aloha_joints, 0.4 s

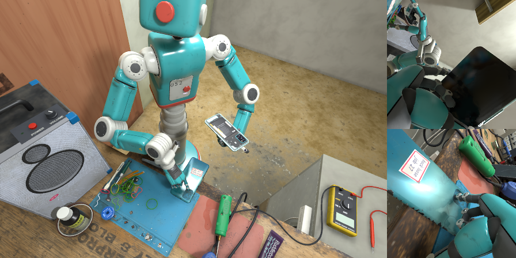R joints 36 39 -32 114 37 -80 18, 378 -131 11, -3 -7 -100, 92 39 -6, 59, tips 11 -15 78, 16 78 78, 4 29 49, -6 27 43, -14 26 39. L joints 46 35 -85 69 -145 -93 31, 328 83 99, 7 -1 100, -14 99 2, 49, tips 10 10 79, 14 -72 81, 4 -25 69, -7 -25 69, -17 -62 71. Torso joints 243. Camera 601 -220 651, -50 29 -81, 41 91 7
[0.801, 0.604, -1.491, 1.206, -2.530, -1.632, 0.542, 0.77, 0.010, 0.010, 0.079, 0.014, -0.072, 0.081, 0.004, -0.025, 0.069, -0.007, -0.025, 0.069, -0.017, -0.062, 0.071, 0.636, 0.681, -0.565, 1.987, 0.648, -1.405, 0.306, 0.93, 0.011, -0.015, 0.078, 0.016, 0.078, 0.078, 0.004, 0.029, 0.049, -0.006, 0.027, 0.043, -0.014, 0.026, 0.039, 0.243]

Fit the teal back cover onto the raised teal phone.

[0.801, 0.606, -1.491, 1.211, -2.529, -1.629, 0.542, 0.53, 0.010, 0.008, 0.079, 0.014, -0.068, 0.082, 0.004, -0.025, 0.069, -0.007, -0.026, 0.070, -0.017, -0.062, 0.070, 0.679, 0.671, -0.561, 2.018, 0.681, -1.457, 0.307, 0.92, 0.011, -0.014, 0.078, 0.015, 0.079, 0.077, 0.004, 0.029, 0.049, -0.006, 0.026, 0.043, -0.014, 0.026, 0.039, 0.243]
